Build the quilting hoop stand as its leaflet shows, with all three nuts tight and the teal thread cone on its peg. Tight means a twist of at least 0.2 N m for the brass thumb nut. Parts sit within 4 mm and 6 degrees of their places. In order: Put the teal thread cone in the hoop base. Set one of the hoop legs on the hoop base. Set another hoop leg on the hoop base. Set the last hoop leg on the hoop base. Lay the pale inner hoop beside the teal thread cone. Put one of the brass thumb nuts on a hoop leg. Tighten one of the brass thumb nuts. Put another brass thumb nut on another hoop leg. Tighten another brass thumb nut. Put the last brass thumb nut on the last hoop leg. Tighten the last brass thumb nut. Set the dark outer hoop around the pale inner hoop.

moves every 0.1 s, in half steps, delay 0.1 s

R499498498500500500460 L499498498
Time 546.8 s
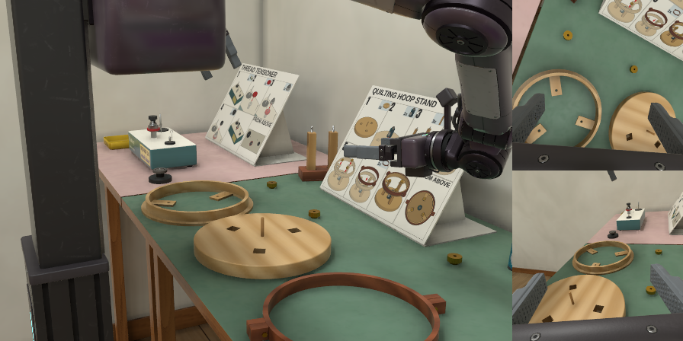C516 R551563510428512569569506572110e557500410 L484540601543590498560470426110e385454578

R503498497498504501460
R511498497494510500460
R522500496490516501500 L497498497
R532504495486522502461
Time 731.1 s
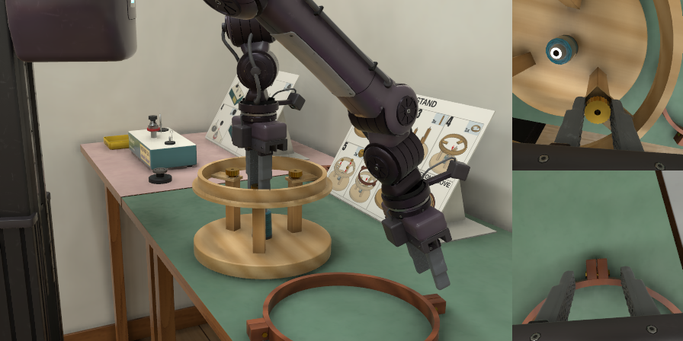C516 R570604461536593510525500403048e495490425 L503582505500600500524500403026e497472567

L496496501500608500500e499504498
L498498501500608500500e501504498
L496498501500608500500e499500496
L496498501500608500500e499498496
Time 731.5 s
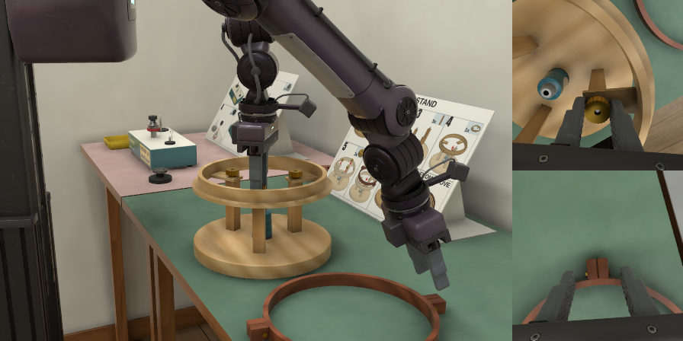C516 R570603461536593510525500403048e495490425 L503582505500600500454500411026e497471567

L497496503500610500500e500506500
L499496502501610502500e501504502
L497496503501608502500e499500498
L496496501500608500500e500500500
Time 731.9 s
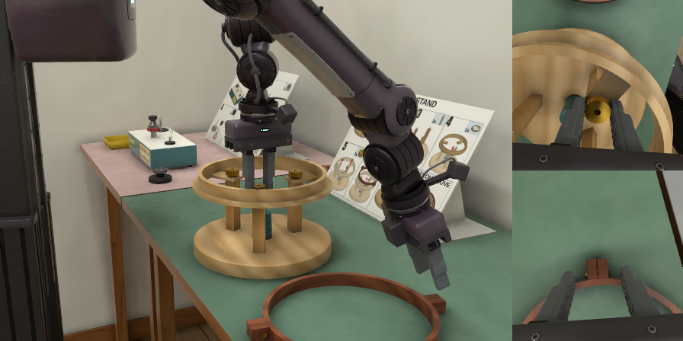C516 R570604461536593510525500403048e495490424 L503582505500600500403500475026e496472567

L496498501498608501500e499498498
L496498501501610502500e499496496
L496498501501610502500e502502499
L496496501500608500500
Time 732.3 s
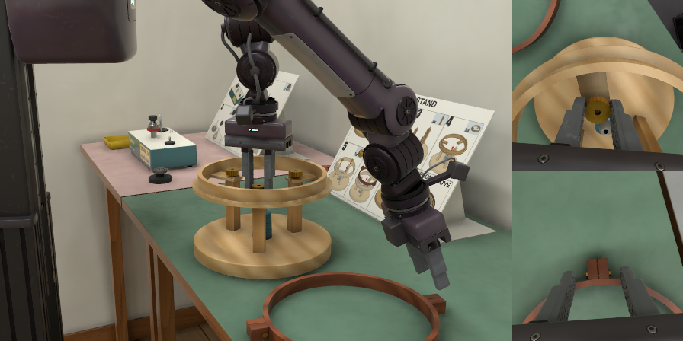C516 R570604461536593509525500403048e495490425 L503582505500600500423500564026e496471567

L497496503500584500500
L497498503500540500500
hold
hold
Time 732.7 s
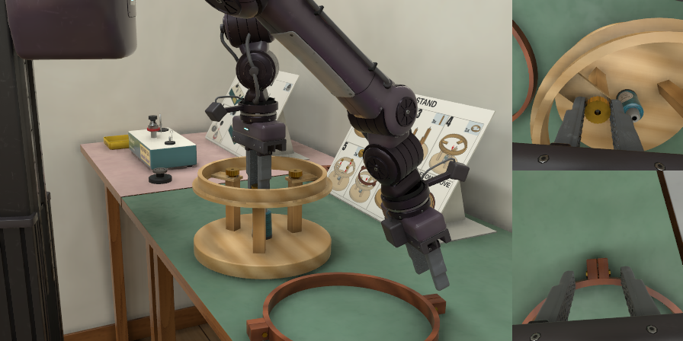C516 R570604461536593510525500403048e495490425 L503582505501600500452500588026e496468565

L499496502501500502510
L499496502501500502508
L497498503500500500500
hold
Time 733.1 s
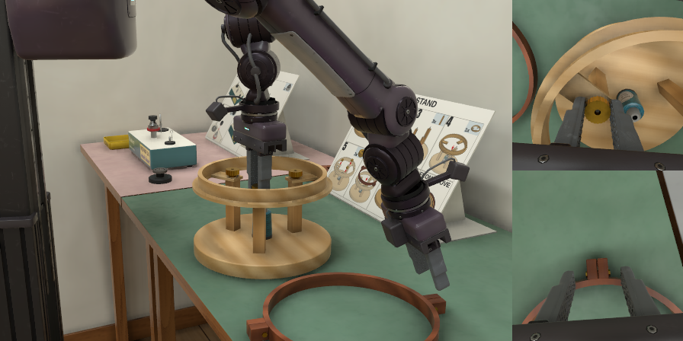C516 R570604461536593509525500403048e495490425 L503582505500600500452500588027e496468565

hold
L498498501
L498498501500492500500
L498498501500454500500
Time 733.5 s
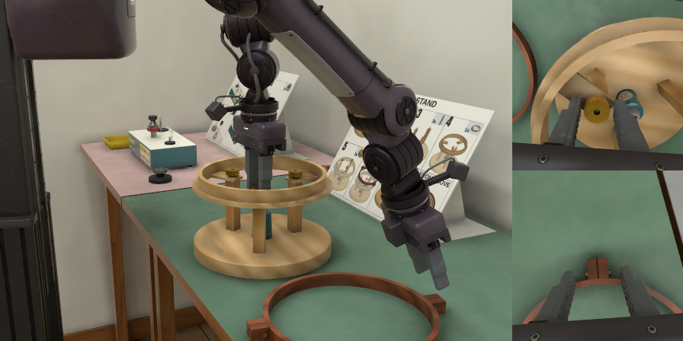C516 R570604461536593510525500403048e495490425 L503582505500600500446500584034e496468565

L499498502500412500500
L497498503500394500500
L497500503499392498500
L497500503499392498500
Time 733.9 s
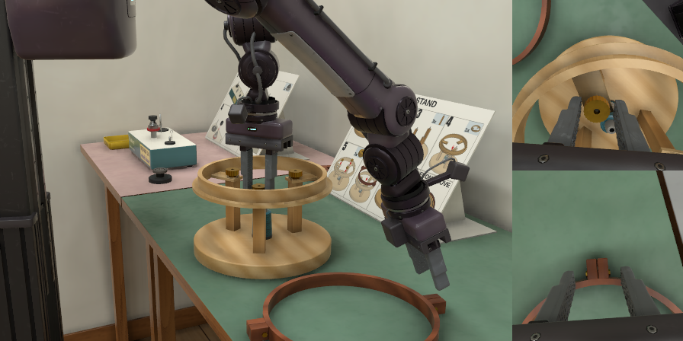C516 R570604461536593510525500403048e495490425 L503582505500600500402500520034e497476569

L499498502500392500500
L498498501500392500500
L498500501500392500500
L497500503500392500500
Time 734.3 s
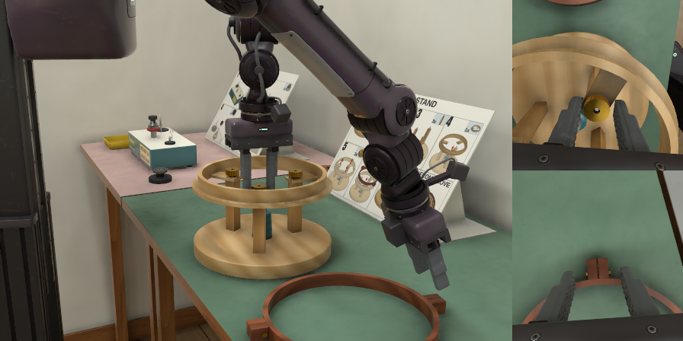C516 R570604461536593510525500403048e495490425 L503582505500600500419500441034e497484573

L497498503500392500500e499520504
L497498503502390499500e499512496
L498498501502390499500e500500492
L498498499499392498500e499498498
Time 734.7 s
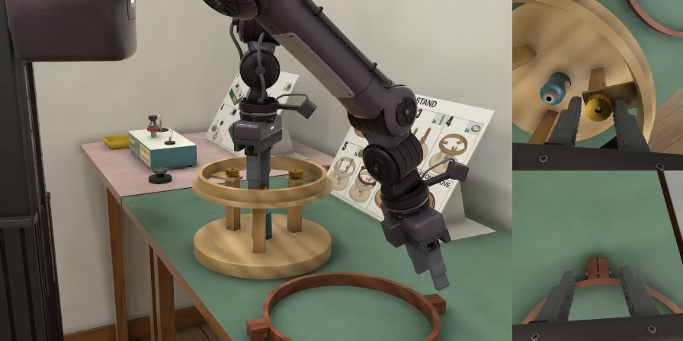C516 R570604461536593510525500403048e495490425 L503582505500600500480500402034e497487573

L496498501499392498500e500496500
L497500503500392500500e499498498
L499500502500392500500e499506496
L499498502500392500500e499502498
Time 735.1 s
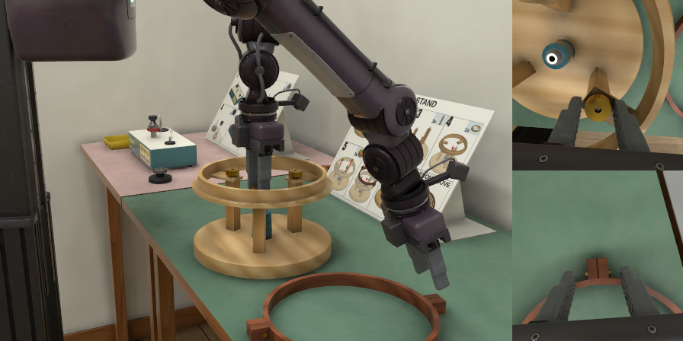C516 R570604461536593510525500403048e495490425 L503582505500600500558500419034e497487573

L497498503500390500500e500500500
L496498501500392500500e500496494
L498498501500392500500e499500498
L498498501500392500500e499500498
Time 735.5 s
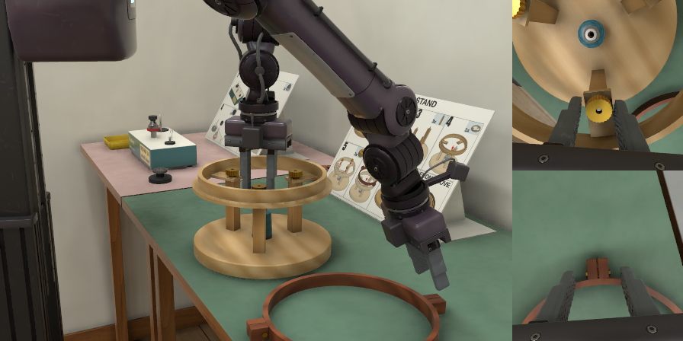C516 R570604461536593510525500403048e495490425 L503582505500600500600500499034e497487573

L497500503500390500500e499500498
L497498503500392500500e499502498
L497498503500392500500e500498494
L499498502500390500500
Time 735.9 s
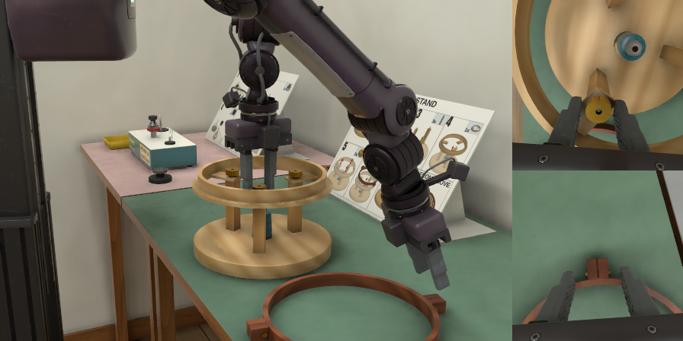C516 R570604461536593510525500403048e495490425 L503582505500600500568500574034e497487573

L498498501500400500500e497520505
L497500503500438500500
L496500501500478500500
hold
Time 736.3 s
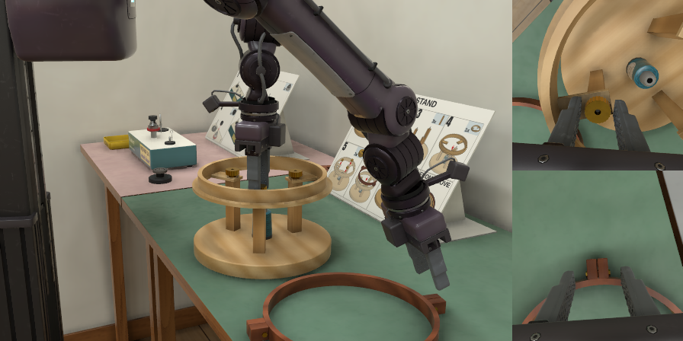C516 R570604461536593509525500403048e495490425 L503582505500600500534500594034e497490574

L498498501500502500479
L499498502
hold
hold
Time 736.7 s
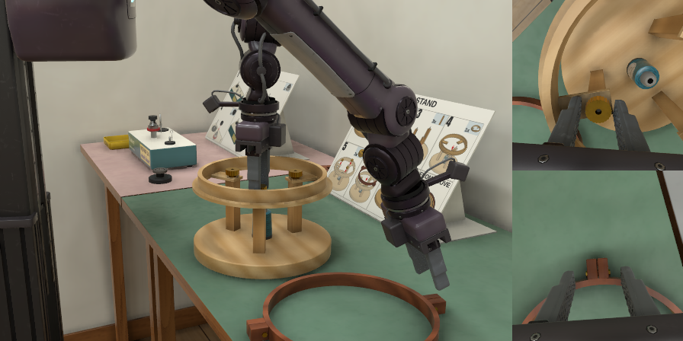C516 R570604461536593510525500403048e495490425 L503582505499600500535500594027e497490574

hold
hold
L496498501499506498500
L496498501499544498500
L497498503500586500500
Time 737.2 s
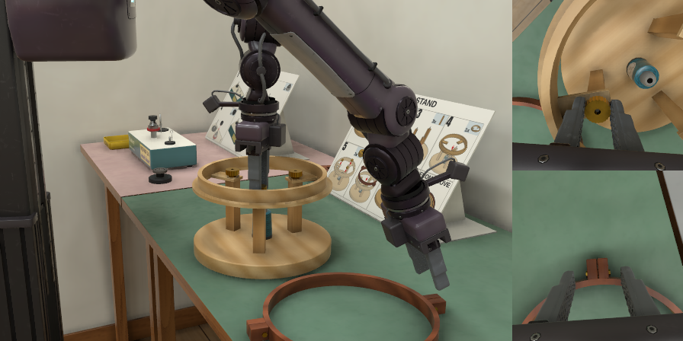C516 R570604461536593510525500403048e495490425 L503582505500600500541500591026e497489574

L497498503500606500500e503466489
L496498501500608500500
L496498501500608500500
L496498501500608500500e499462482
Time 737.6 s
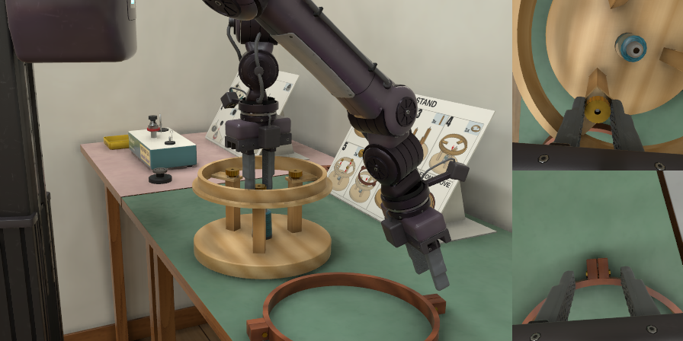C516 R570604461536593510525500403048e495490424 L503582505500600500597500525026e498482572

L496498501500608500500
L496498501500606500500
L496498501500608500500
L496498501501608502500e496476487
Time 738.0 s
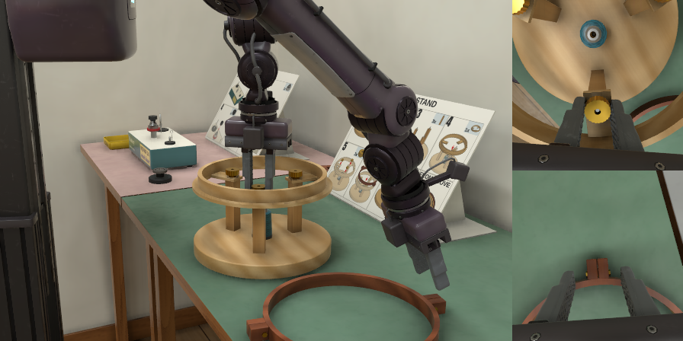C516 R570604461536593510525500403048e495490425 L503582505500600500584500445026e497473568

L496498501501608502500e498492494
L497498503500608500500e499494496
L497498503500606500500e499498498
L497498503500600500500e499500498
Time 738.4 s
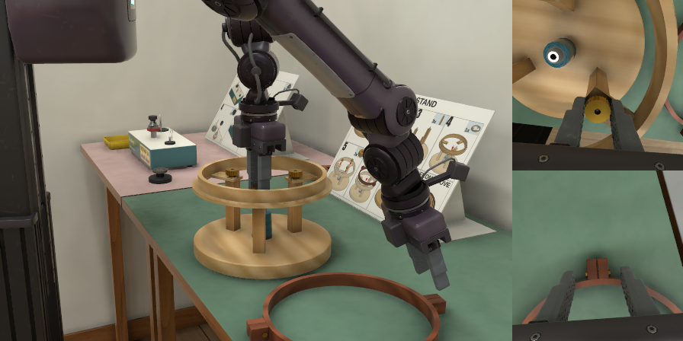C516 R570604461536593510525500403048e495490424 L503582505500600500517500401026e496472567

L497498503500562500500
L497498503500522500500
hold
hold
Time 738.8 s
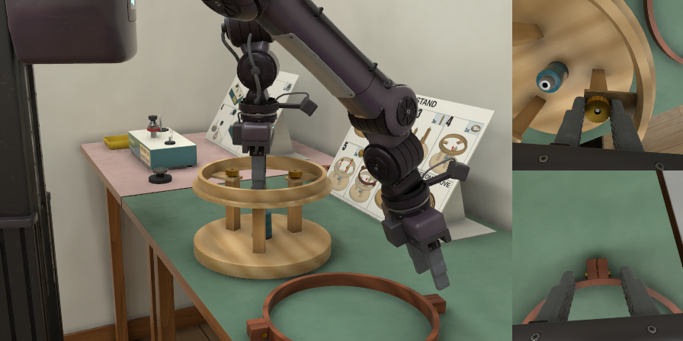C516 R570604461536593510525500403048e495490424 L503582505500600500488500401026e496471567

L497498503500524500500e504512505
L497498503500550500500e504512507
L497498503500558500500
L497498503500558500500e499498496
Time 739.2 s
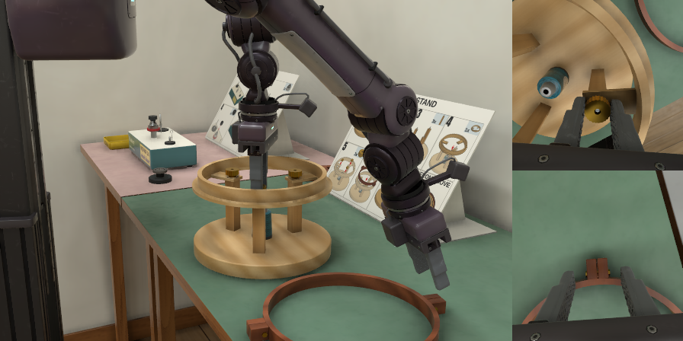C516 R570604461536593509525500403048e495490425 L503582505500600500465500406026e497472567

L497498503500558500500e499504498
L497498503500558500500
L496498501500560500500e499502498
L498498501500558500500
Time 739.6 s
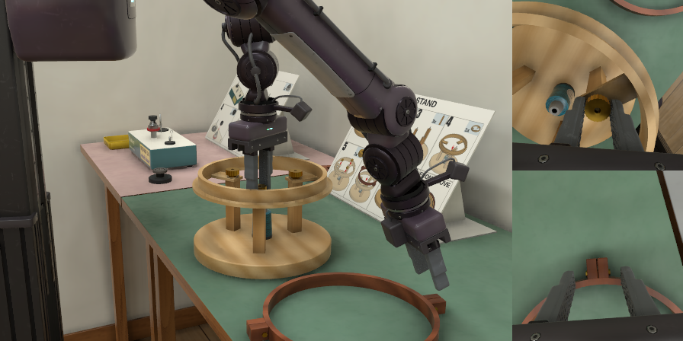C516 R570604461536593510525500403048e495490425 L503582505500600500424500435026e497471567

L498498501500542500500
L496498501500526500500e499498498
L496498501500522500500e504510505
L496498501500520500500
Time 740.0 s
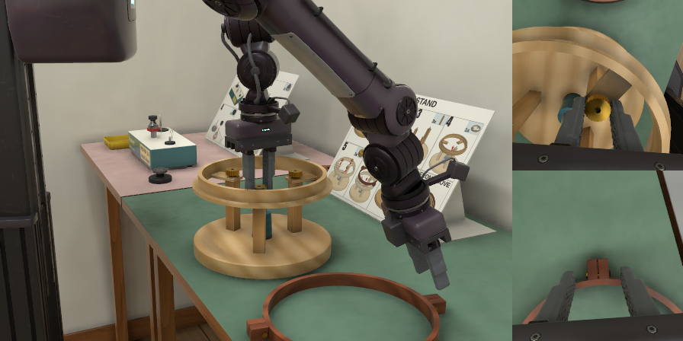C516 R570604461536593510525500403048e495490425 L503582505500600500411500454026e497472567

L498498501498520501500e500508500
L496498501498522501500
L496498501500520500500
L496498501500520500500
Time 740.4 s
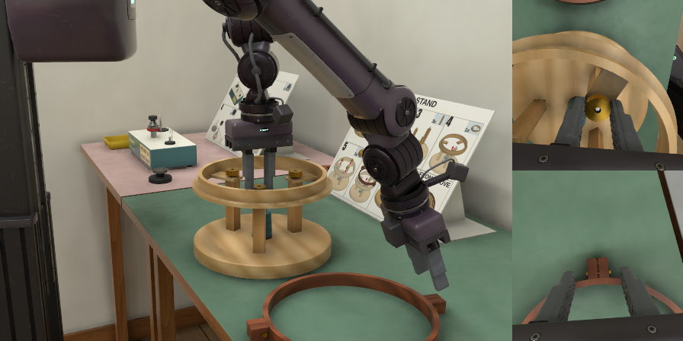C516 R570604461536593509525500403048e495490424 L503582505500600500405500468026e497472567

L496498501500522500500
L496498501500522500500e499500498
L497498503500496500500
hold
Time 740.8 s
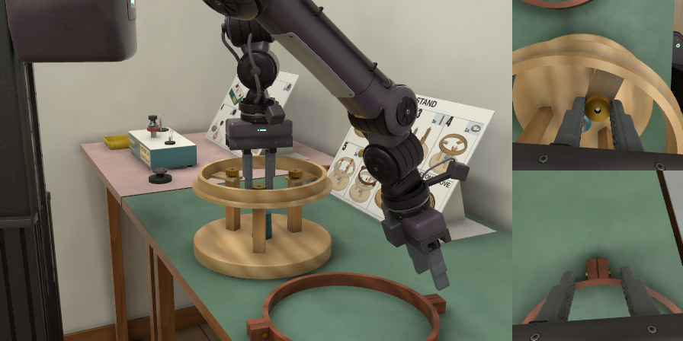C516 R570604461536593510525500403048e495490424 L503582505500600500402500478026e497472567

hold
hold
hold
L496498501500520500500e500502500
L498498501500544500500e499500498
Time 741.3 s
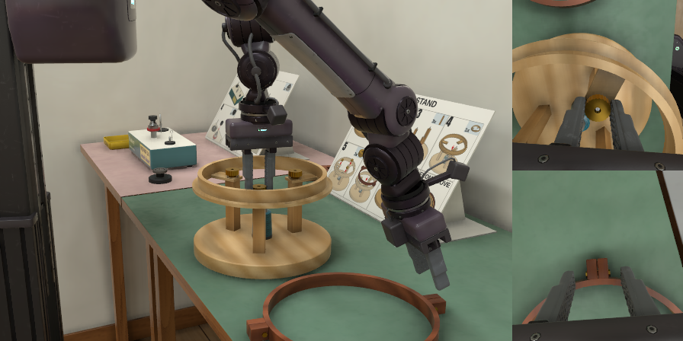C516 R570604461536593510525500403048e495490424 L503582505500600500402500481026e497472567

L498498501500552500500
L496498501500548500500e501500496
L497498503500530500500
hold
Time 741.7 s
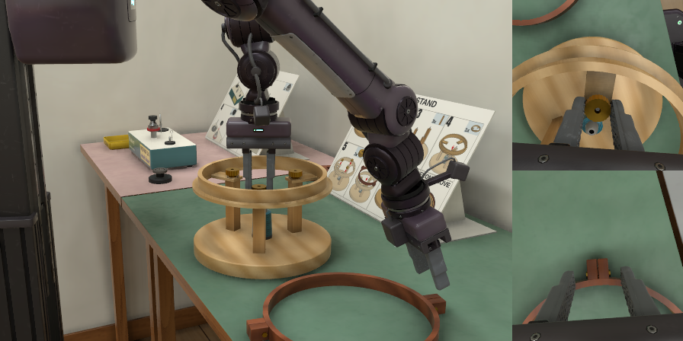C516 R570604461536593510525500403048e495489425 L503582505500600501401500513026e497471567

hold
L497500503500500500500
R499498502 L497500503500500500515
R503510503
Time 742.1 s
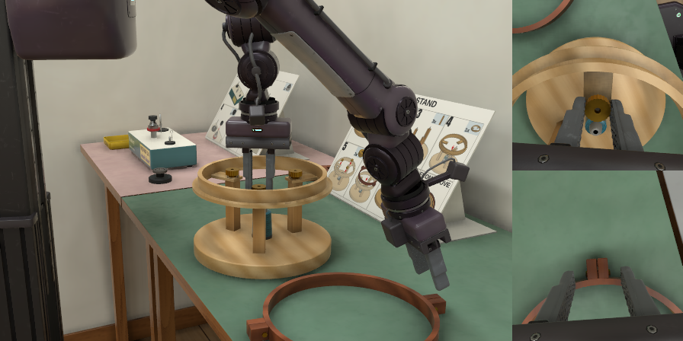C516 R570604461536593509525500403048e495490425 L503582505500600500401500514026e497471567

R508526506
R511536507
R513536509
R508530506
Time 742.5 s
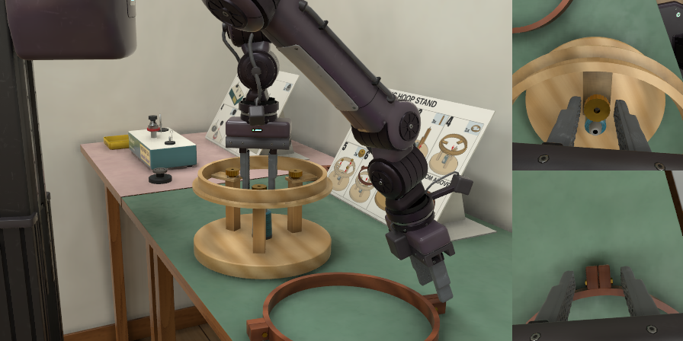C516 R573612462536593510525500403048e498495431 L503582505500600500401500514041e497472567

R505522503
R505516503499502498500
R503512503500502500466
R501504502
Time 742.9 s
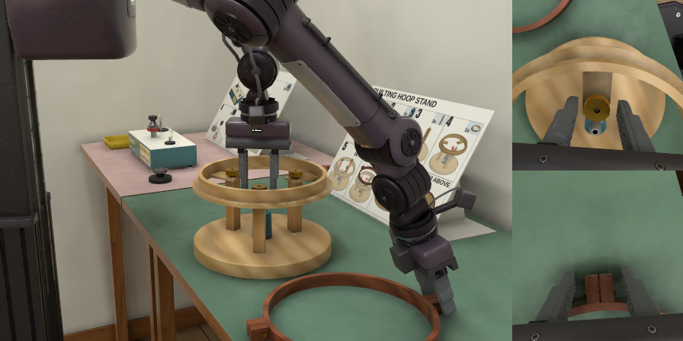C516 R575616462536593509524500403048e499499434 L503582505500600500401500514041e497472567

R498500501
hold
hold
hold
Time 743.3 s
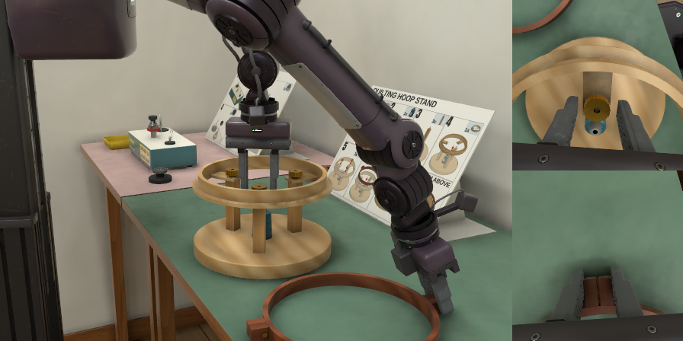C516 R575616462536593509524500403027e499499434 L503582505500600500401500514041e497472567

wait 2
L498486501
L496470501
L497456503
R496496501 L497450505499498498500
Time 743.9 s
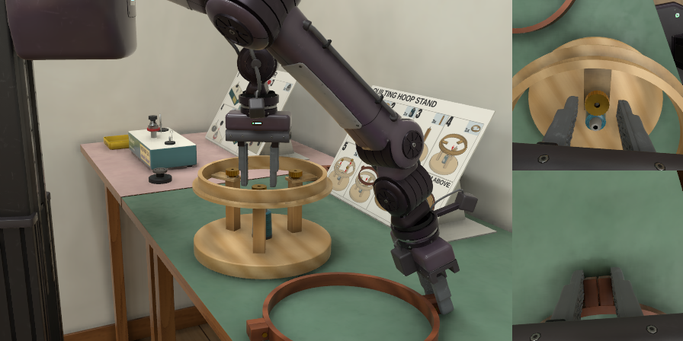C516 R575616462536593509524500403027e499499434 L503575505500600500401500514041e496468568

R496484501 L503452516497486497500
R497466503500498500500 L509458531494474495500
R495436506498486501500 L514468546492468494500
R491410513498474501500 L517476556491466492519
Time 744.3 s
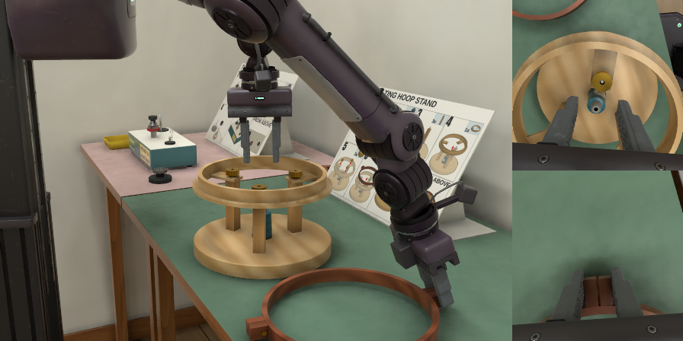C516 R574609463536593511529500404028e498494431 L505567511504600497400504498041e497463579

R481398520499468502500 L517480557492466494500
R473398529501464502500 L517484557492466494500
R462404541501464502500e489442476 L519486557492464494500
R453412552499464502500 L520488559494464494500
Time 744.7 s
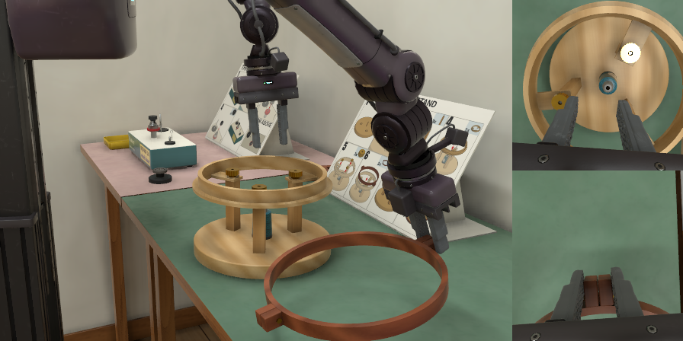C516 R568585470532593521555500417028e494480422 L511563525511599492406508467057e496462595

R446424564499464502500 L520488561493466492500
R440436572499464502500 L520488561491466492500
R433446577498466501500 L520490561491464492500
R430456580500466500500 L519492561492466494500
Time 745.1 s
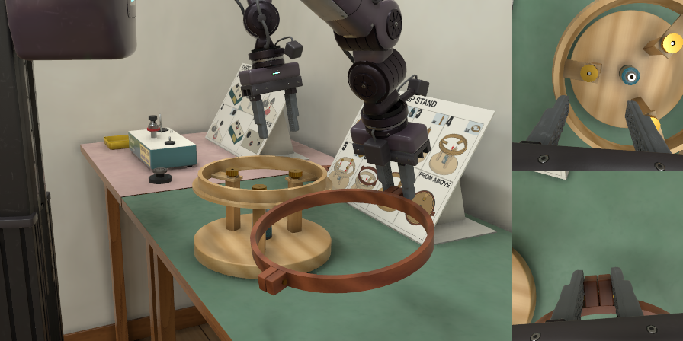C516 R556573484526593526573499432027e491472419 L515561537519598490417510445060e491462610

R429464582501464502500 L518492559492466494500
R427472583499464502500e520480523 L520492561493464492500e473498550
R425478583499464502500e524480530 L522494560493466492500
R426482585498464501500 L520494561492466494500
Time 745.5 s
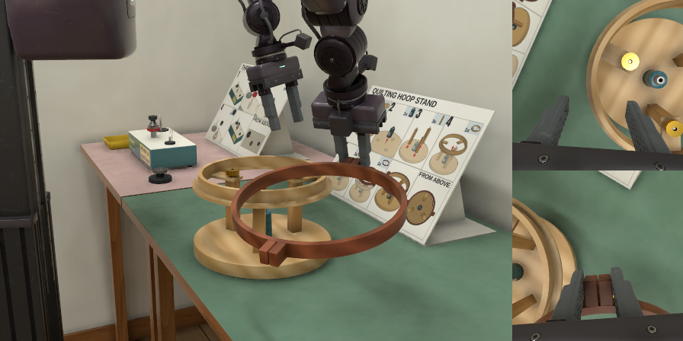C516 R538567504516593533591499458027e493468422 L521560551527596490438510423060e485462622

R426488585498464501500 L519494563492464494500
R423492584499464502500 L521494563493464492500
R423494584501466502500 L520496561493466492500
R425498583500466500500 L520496559492466494500
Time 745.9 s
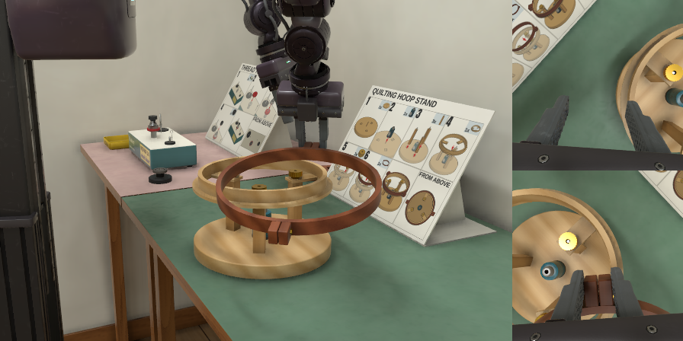C516 R524565521507593536598500481027e500467431 L525559564534594493458508409060e477464632

R425500583498464501500e538494570 L522498558492466494500
R424502581498464501500e536494577 L522500560491466492500
R424506581498466501500e533502580 L522502558493466492500
R424508581498466501500e529508587 L520504552494468494500
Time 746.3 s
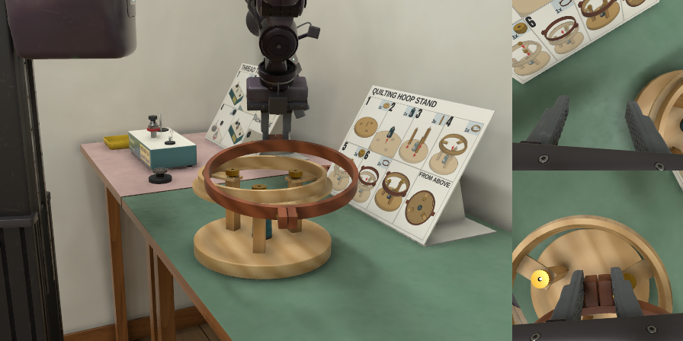C516 R505567541496593535599500512027e507467448 L531559578541591497487503401060e470466640

R429510576500466500500e522510592 L519506542494474495500
R433514568500468500500 L516508533496478495500
R444516557500474500500 L512510517497484497500
R455516545500478500500 L506510506498490499500
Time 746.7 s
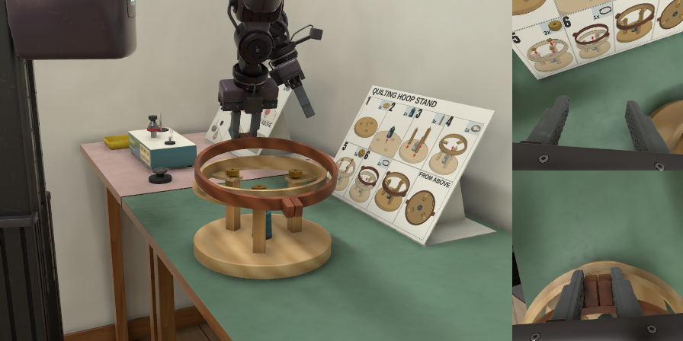C516 R493570555489594533595499532028e511470466 L534562585543590500501500400060e467469642

R467516529501484502500
R477516515501490502500
R490508507
R494500506502498501500 L498498499
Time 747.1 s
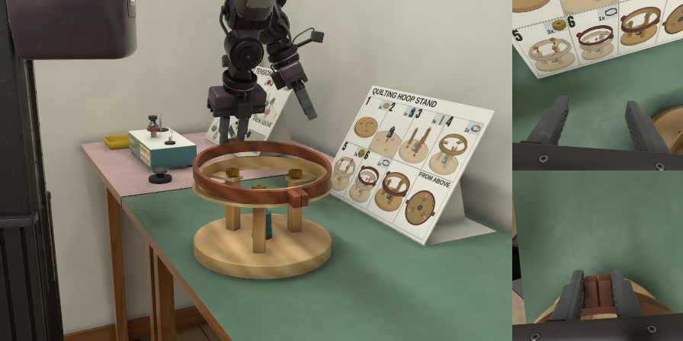C516 R489573559487594531592500540028e511472473 L535562585543590501503499400060e468469642

hold
hold
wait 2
L497498497
hold
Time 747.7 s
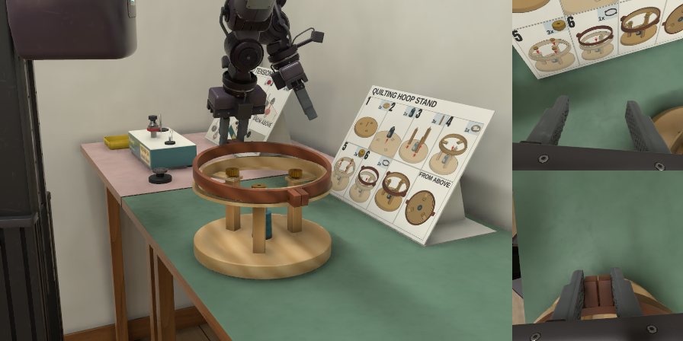C516 R489574559487594531592500540027e511472473 L535562585543590501503499400060e468469642

hold
hold
R495498504501500502500
R495504504498500501500
R495508504496500499500
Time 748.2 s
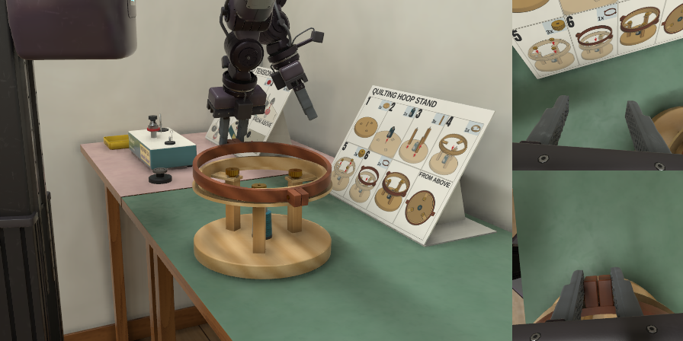C516 R489574559487595530592500540027e511472475 L535562585543590501503500400060e468469642

R497508503496500499500
R497508503498500499500
R497508503498500499500
R496508501498500499500
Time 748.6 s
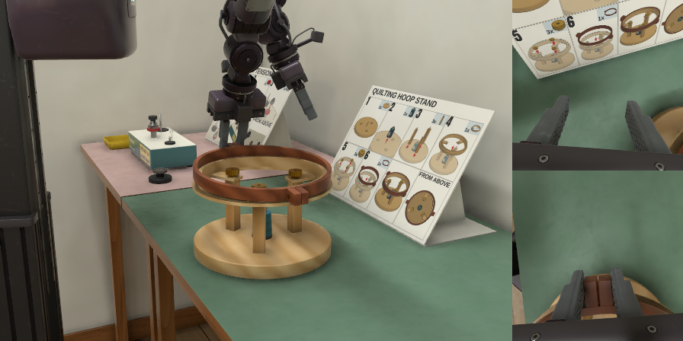C516 R489576559488596527592501540027e511473478 L535562585543590501503499400060e468469642

R496510501498500499500
R496510501498500499500
R496508501
R496508501500500500500
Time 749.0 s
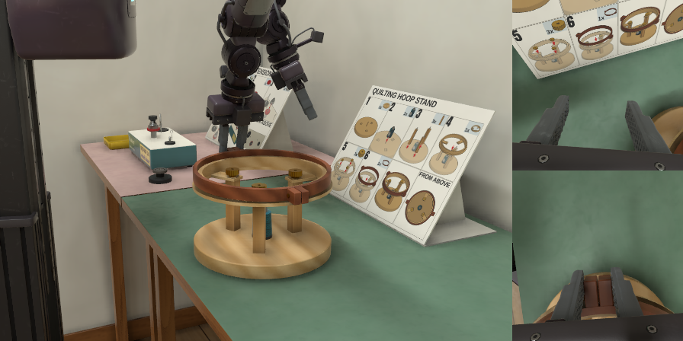C516 R489579559489597523591500540027e510474481 L535562585543590501503499400060e468469642

R496510501499500498500
R496510501498500499500
R498506501
R496502501
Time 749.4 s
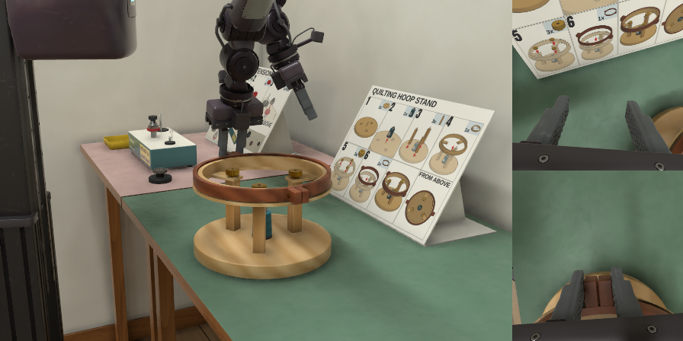C516 R489581560490597521591500541027e510475483 L535562585543590501503499400060e468469642

R496500501
hold
hold
R498498499500500500500
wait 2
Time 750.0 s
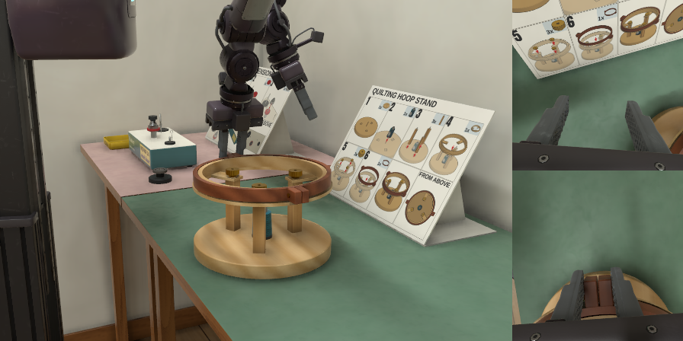C516 R489582560490597521591500541027e510475483 L535562585543590501503499400060e468469642

hold
R498498499500500500515
hold
hold
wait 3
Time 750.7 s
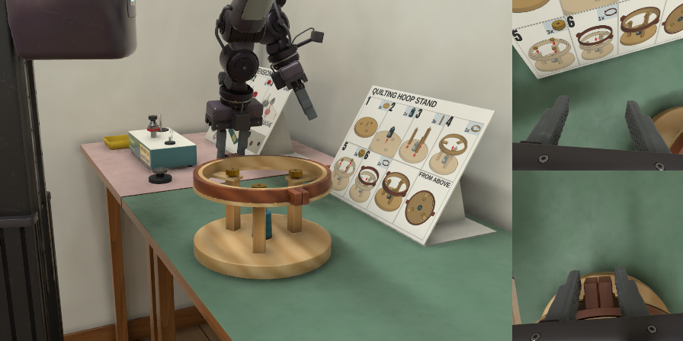C516 R489582560490597521591500541042e510475484 L534562585543590501503499400060e468469642

R501496496
R502486493502500501500
R502472491
R501458489
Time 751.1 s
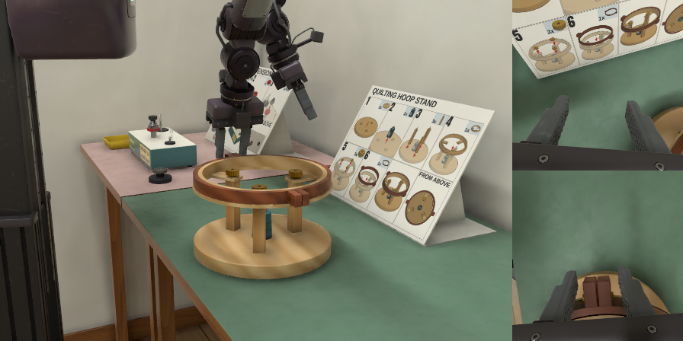C516 R489579559490597522591501541042e510473481 L535562585543590501503499400060e468469642

R502450487502504499500
R495450483504514501500
R487454477509524502500
R481456472511530501500
